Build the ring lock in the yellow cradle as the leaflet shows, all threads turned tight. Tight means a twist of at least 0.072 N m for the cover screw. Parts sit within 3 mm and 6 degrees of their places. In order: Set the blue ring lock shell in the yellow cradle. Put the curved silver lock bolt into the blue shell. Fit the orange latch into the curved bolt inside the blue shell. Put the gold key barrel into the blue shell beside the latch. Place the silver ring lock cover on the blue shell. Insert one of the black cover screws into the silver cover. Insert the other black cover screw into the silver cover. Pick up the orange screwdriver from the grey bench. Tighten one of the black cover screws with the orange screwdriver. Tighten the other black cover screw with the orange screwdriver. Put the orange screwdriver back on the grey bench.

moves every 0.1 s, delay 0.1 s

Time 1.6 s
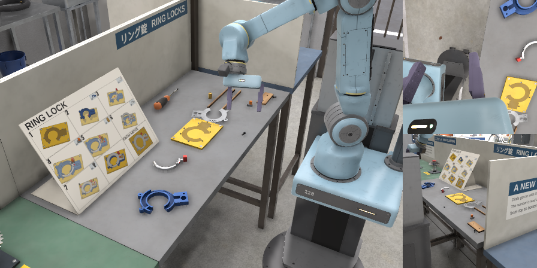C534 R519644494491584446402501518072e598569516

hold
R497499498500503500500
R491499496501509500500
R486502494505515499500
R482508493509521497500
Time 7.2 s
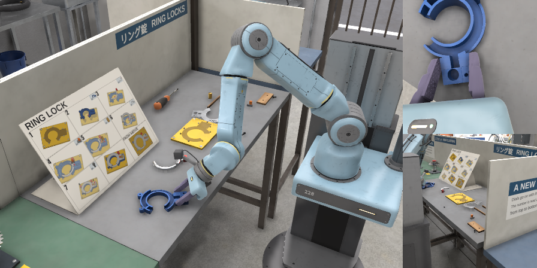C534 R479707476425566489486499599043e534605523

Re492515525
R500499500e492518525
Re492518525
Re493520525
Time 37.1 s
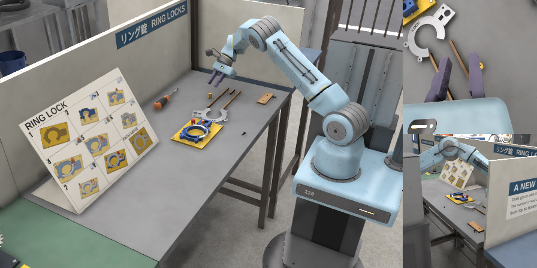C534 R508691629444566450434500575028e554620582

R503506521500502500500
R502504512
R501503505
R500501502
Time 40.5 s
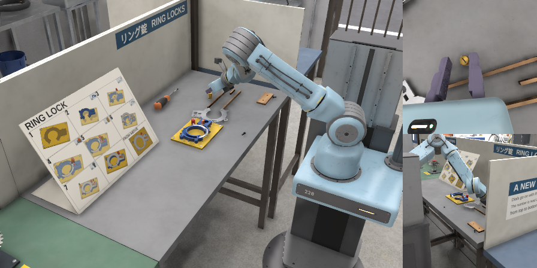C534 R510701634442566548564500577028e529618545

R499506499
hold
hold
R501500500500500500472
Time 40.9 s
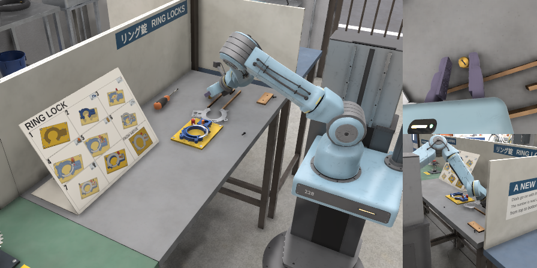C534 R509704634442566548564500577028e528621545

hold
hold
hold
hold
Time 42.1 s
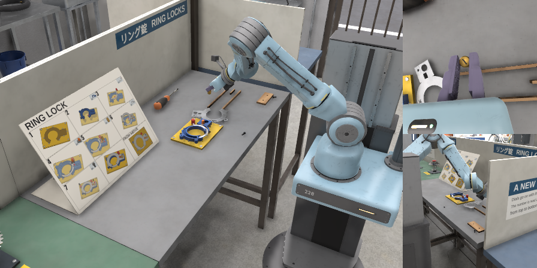C534 R507693622432566532542499591014e535609543

R493493455500467500500
R494496453500468500500
R494499452499468500500
R495501452499468500500
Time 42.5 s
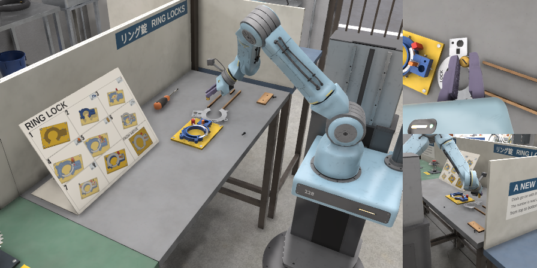C534 R504690605425566502501499600014e543601545

R495503453500470501500
R495506455500475501500
R496508460500480500500
R497507472500488499500
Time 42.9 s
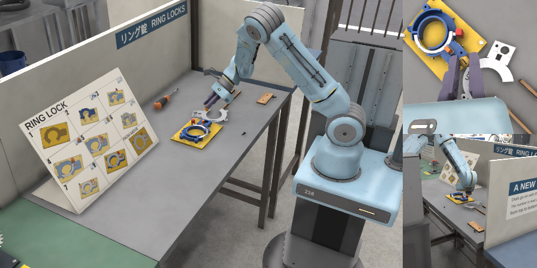C534 R502692583432566468457499590014e546598545

R498506483500494500500
R499504491
R500502496499499500500
R500500498
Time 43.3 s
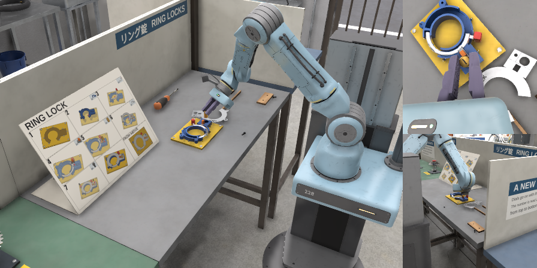C534 R501695576435566462449499586014e545599544

R500500499
hold
hold
hold
R501505500501501500500
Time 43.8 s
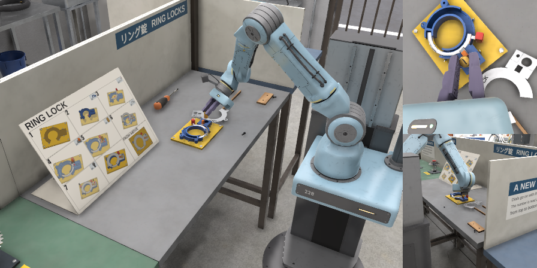C534 R501695575435566461449500586014e545599544

R502510500501502500500
R501510500501502500500
R500507501
R500505500
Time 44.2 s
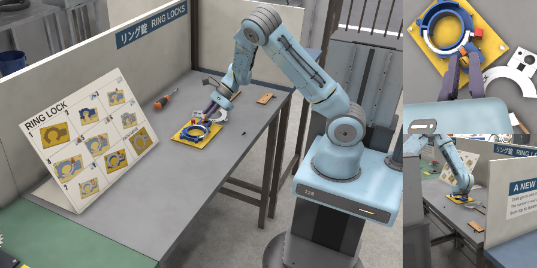C534 R502697575435566463450499587014e543600544

R500504500
R500504500
R500504500
hold
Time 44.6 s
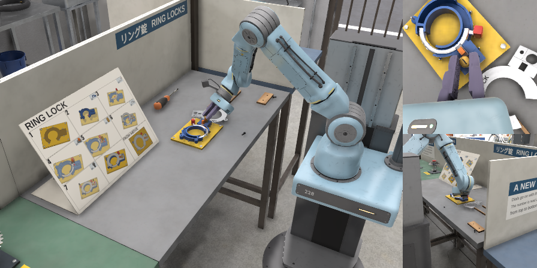C534 R502700576435566464450499587014e542601544

hold
hold
R500503500
R500506500
R500505500
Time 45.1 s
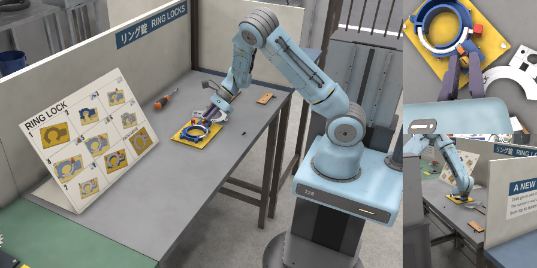C534 R502700576434566464451499587014e542602545

R500502500
hold
hold
R500501500500500500510
R500501500500500500506
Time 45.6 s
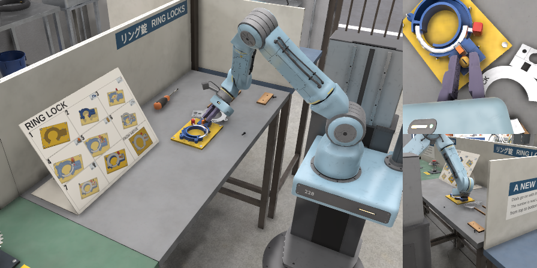C534 R502702576434566464451499587014e541603545

hold
R500500500
R500500501
R499500502
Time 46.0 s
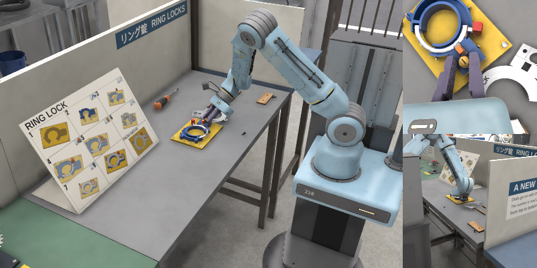C534 R502702576434566463451499587021e541603545

R499495502
R500487501
R501482508501499499500
R503482522502496498500
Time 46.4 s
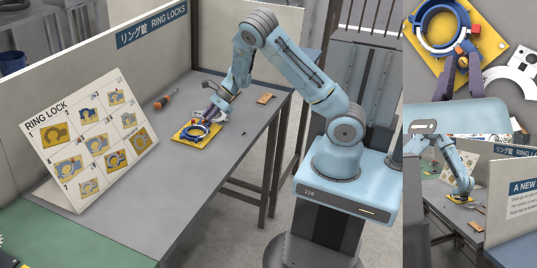C534 R502700576434566464451499587021e542602545

R504485537503494497512
R506491549504492496500
R506498550505492496500
R505504544504494497500
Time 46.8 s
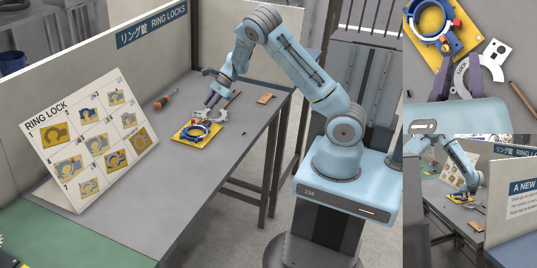C534 R503693591441571461443498582030e545602552

R504505533503496499500
R502506522
R501505512501499500500
R500503506
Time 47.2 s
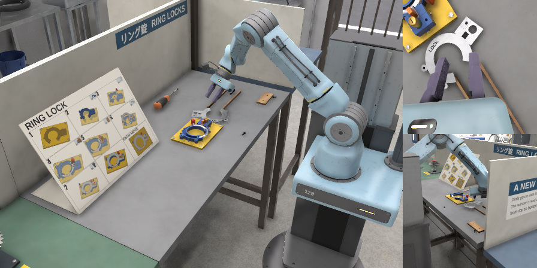C534 R505695606445574460438496578033e545608562

R500501502
hold
hold
R497507497
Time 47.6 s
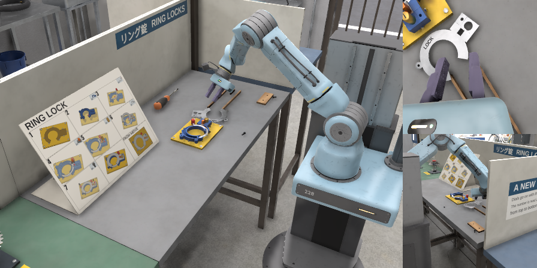C534 R505696607446574460437496578033e545610563

R494515493
R493521491500500499500
R494520492
R496517494
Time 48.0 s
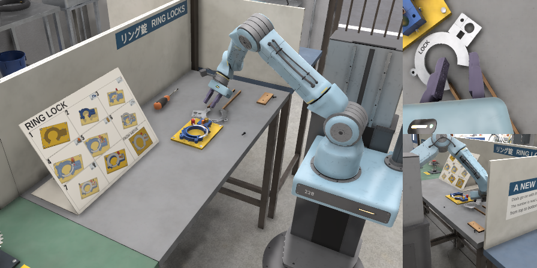C534 R503701605446574460437496578033e543612563

R499513497
hold
R500502500
hold
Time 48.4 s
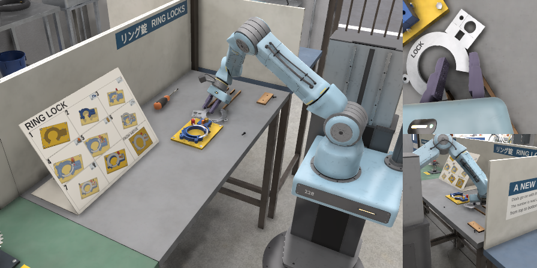C534 R502707603446574461437496578033e540615563

R500500500501500500467
hold
hold
hold
hold
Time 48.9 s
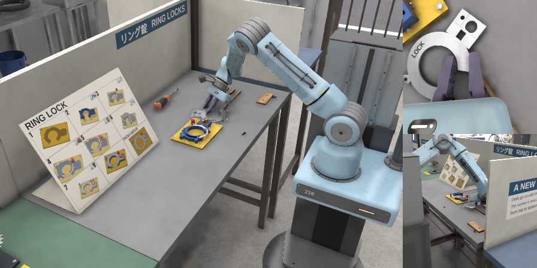C534 R502707603446575461437495578020e540615562

hold
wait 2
R500492500
R499484500500501500500
R494475499500506499500
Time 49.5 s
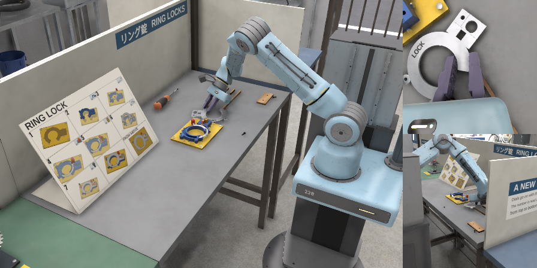C534 R502706603446575461437495578019e541614562

R488470497501511497500
R486473495503518493500e492484460
R487479494505523489500e486489449
R488486492505525486500
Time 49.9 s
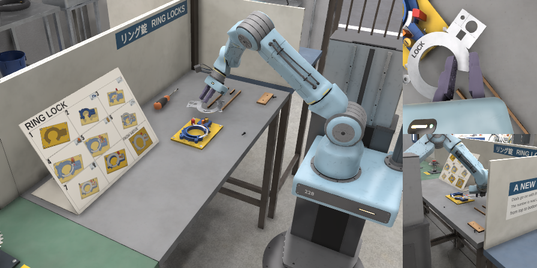C534 R498694602445578472451496587019e540607551

R491490491505526485500
R493494491503526485500
R495495489501527486500
R495496488500528488500
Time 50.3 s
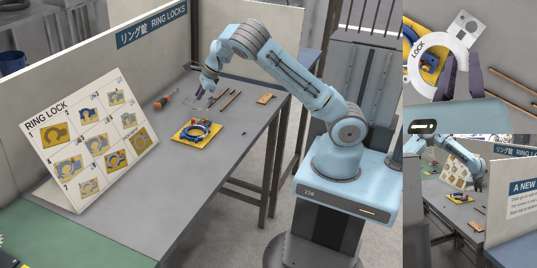C534 R494689599457590497486497599019e533607529

R495497486499529491500
R496499485499529496500
R497501484499529502500
R498501484502529507500e492519458
